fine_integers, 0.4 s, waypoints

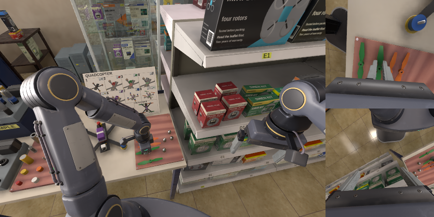R 308 -205 304, 0 0 -100, 0 100 0, 110. L 377 186 26, 0 0 -100, 85 53 0, 14. Base. Camera 51 18 701, 68 16 -72, 23 -97 0
30761,-20498,30444,-2,-31389,2,11000,37672,18638,2593,15266,27408,10,1359,0,0,0

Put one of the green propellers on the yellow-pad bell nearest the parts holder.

30699,-20499,30468,-2,-31405,3,11000,37510,21737,7451,14900,27623,12,1235,-2,-1,-1
